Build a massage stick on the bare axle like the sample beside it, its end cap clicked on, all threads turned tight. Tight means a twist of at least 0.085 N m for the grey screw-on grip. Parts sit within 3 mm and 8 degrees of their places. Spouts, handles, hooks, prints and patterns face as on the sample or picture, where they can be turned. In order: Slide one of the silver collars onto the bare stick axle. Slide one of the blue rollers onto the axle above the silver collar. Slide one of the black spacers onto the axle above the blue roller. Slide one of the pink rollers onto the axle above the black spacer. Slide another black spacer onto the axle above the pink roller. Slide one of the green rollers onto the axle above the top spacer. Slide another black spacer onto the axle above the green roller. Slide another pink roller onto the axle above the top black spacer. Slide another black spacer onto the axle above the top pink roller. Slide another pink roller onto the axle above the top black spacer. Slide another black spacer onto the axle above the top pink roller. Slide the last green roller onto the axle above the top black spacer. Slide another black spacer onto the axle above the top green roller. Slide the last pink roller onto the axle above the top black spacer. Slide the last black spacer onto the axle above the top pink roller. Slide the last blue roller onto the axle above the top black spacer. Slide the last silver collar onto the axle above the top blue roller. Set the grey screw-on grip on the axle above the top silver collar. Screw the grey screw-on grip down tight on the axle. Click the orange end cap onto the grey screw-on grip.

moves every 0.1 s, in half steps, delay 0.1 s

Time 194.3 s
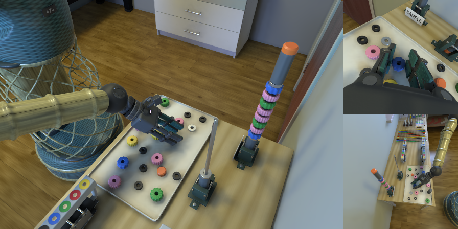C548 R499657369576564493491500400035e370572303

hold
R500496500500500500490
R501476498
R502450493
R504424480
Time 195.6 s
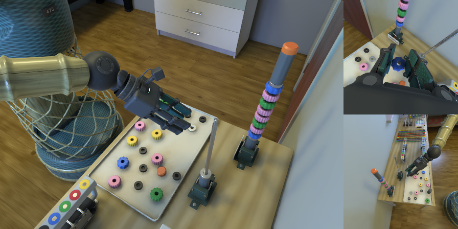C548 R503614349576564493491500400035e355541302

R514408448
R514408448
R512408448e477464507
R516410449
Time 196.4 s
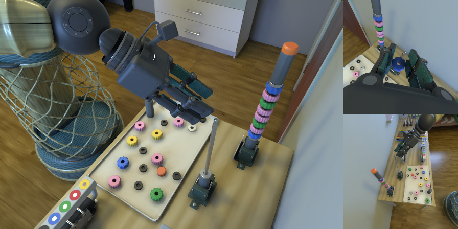C548 R513577327576565494491500400035e354525307

R541496492
R522500498
R506500500
hold
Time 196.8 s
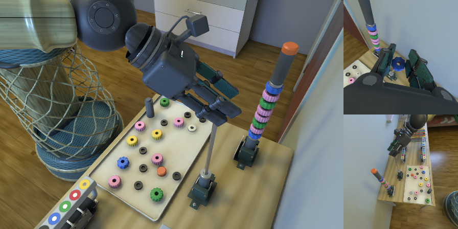C548 R521576325576565493491500400035e359525308

hold
R499510502
R499520502
R499530502
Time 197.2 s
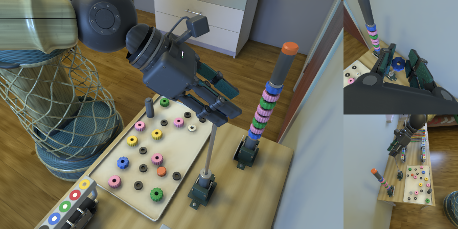C548 R520578325576565493491500400035e359525308

R499540502
R501564502
R501586502e509540489
R501602502
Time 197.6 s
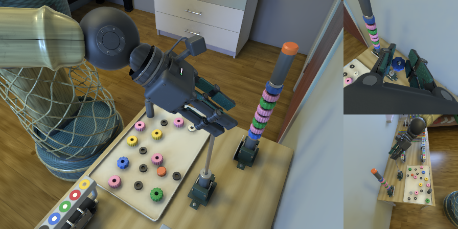C548 R520589325576565493491500400035e361531306

R500608500
R500610500
R501606502
R501600502
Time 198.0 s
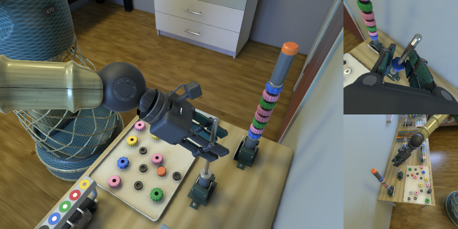C548 R520613325576565493491500400035e365541305

R501592502
R499570502
R499542502500500500512
R498518501
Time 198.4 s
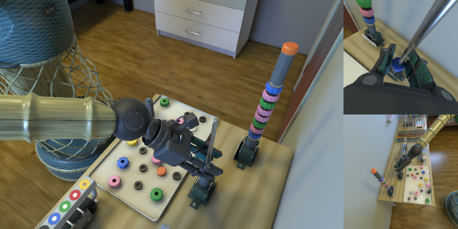C548 R520631325576564493491500400036e367550304

hold
hold
hold
R501500502
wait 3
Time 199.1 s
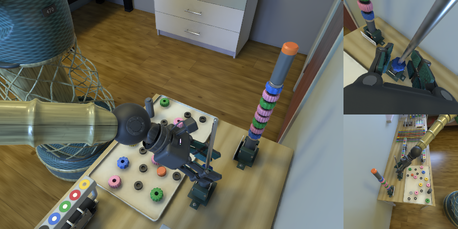C548 R520632325576565493491500400047e368550304

R480496502
R456498507500500500492
R432504518e434520482
R422512532500502500500
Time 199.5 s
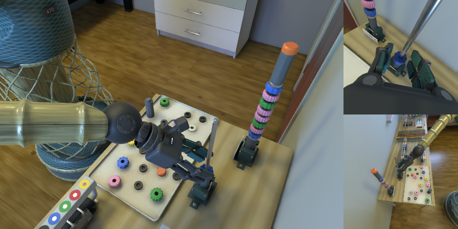C548 R511632327576564493491500400039e359552301

R421522544500504500500
R429528555
R432534560500504500500
R433536562
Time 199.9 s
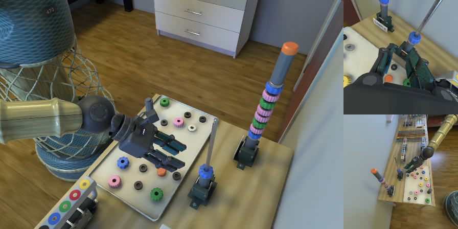C548 R495638338576564491488500401039e348560299

R434536564500504500500
R435534561500504500500
R439534560
R445532554502502499500
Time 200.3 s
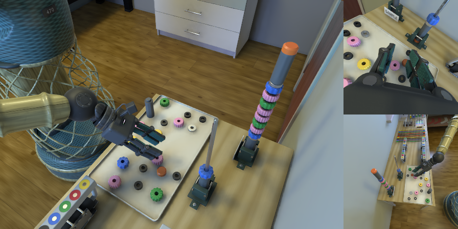C548 R481646351576564488485500401039e341567298

R460524541
R475514526500502500500
R487508512
hold
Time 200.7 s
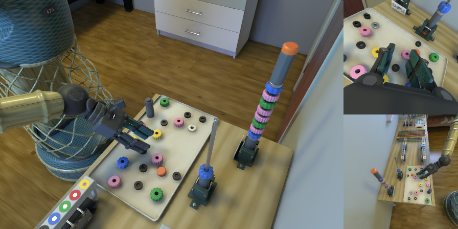C548 R474650358576564488484500401039e340570298

hold
hold
hold
R501518502e504512501
R501538502e506522500
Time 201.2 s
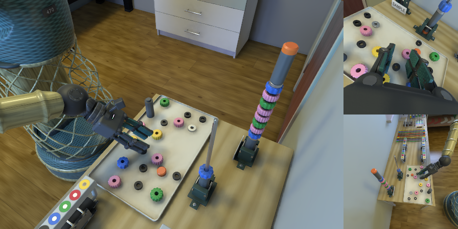C548 R474651358576564488484500401039e340571298

R500540500e504524501
R500530500e504516501
R499516502e504508501
R501504502e502506501
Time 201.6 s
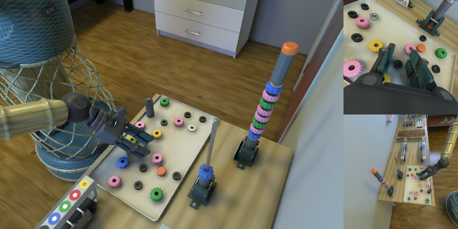C548 R474658358576564488484500401039e341575298

hold
R500500500501500502478
hold
hold
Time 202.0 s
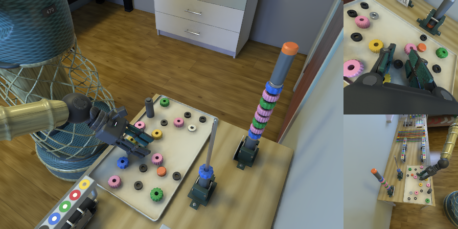C548 R474658358575565488484500401024e341575298

hold
R500494500
R502474499500500500491
R507450496
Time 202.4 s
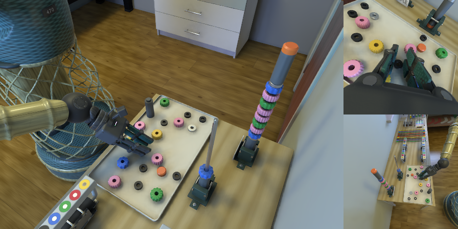C548 R474656357576564488484500401024e341574298

R519426486
R530410474500498500500
R536404468
R538406466500498500500
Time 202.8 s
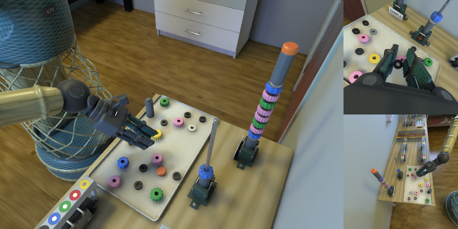C548 R480638352576564489485500401024e340563298

R540408465498498501500e496454501
R542408465500498500500
R543408464500498500500
R543408464499498498500
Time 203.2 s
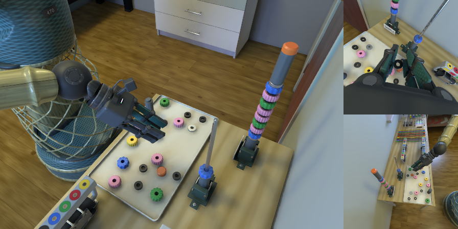C548 R489617344576565490487500401024e340552299

R543410464499498498500
R543410462498498501500
R543408462498498501500
R542410465500498500500e517466507
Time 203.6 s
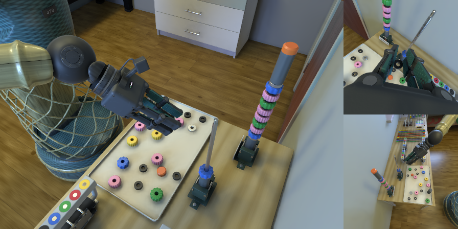C548 R499598336576564491488500401024e343541301

R543412464500498500500
R552416464499498498500
R564430468499498498500
R569450473
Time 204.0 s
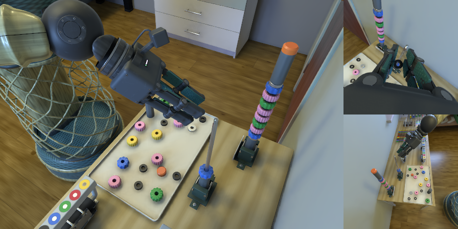C548 R510580328576564493490500400024e350534303

R560474484
R544492493
R522500498
hold
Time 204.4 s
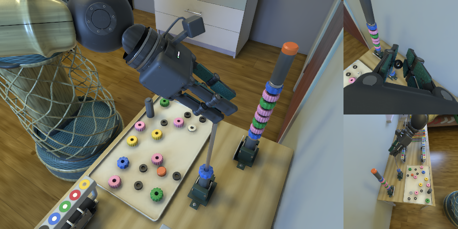C548 R520577325576564493490500400024e358532305

hold
hold
R502508501
R504518501
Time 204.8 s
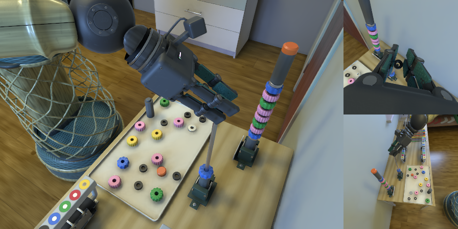C548 R520577325576564493490500400024e358532305

R502528501500498500500
R500538500
R500560500
R501580502e508534493
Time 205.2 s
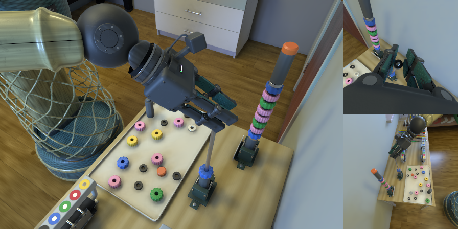C548 R520586325577564493491500400024e359535305

R501594502e510542493
R501600502e510544493
R501602502e513544494
R500600500e515546495
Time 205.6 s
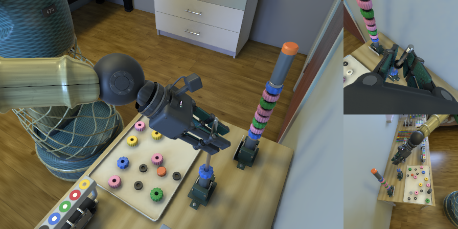C548 R520608325576564493491500400024e362545303

R500594500e513546496
R501584502e511544497
R501562502
R499538502500500500520
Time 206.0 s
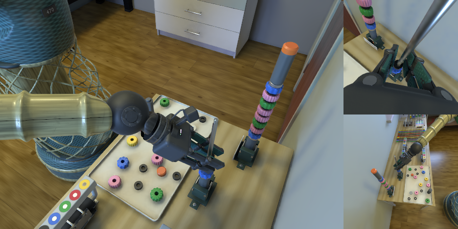C548 R520626325577564493491500400024e364554302

R499516502
hold
hold
hold
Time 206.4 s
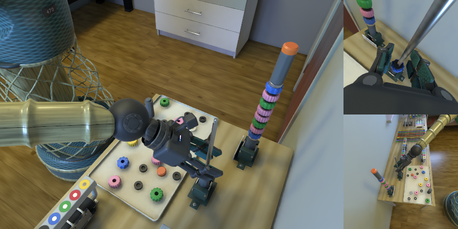C548 R520628325577564493491500400044e365555302

hold
hold
R478498502
R452498508500500500507
R436502523500496500500
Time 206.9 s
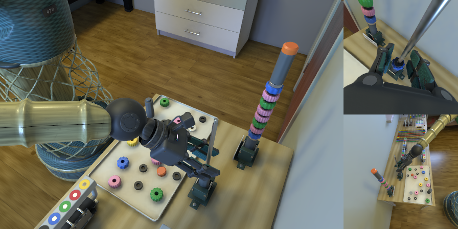C548 R515628326577564493491500400047e360555301

R434512545500492500500
R450524569501488502500
R472530588501486502500
R489534597500484500500
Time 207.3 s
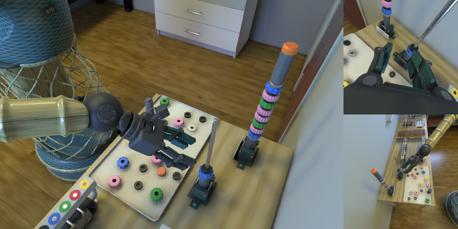C548 R504632340577564500499500400051e353558300

R498536599500484500500e530528503
R498536597500482500500e535530506
R500534596500482500500
R500534598500484500500
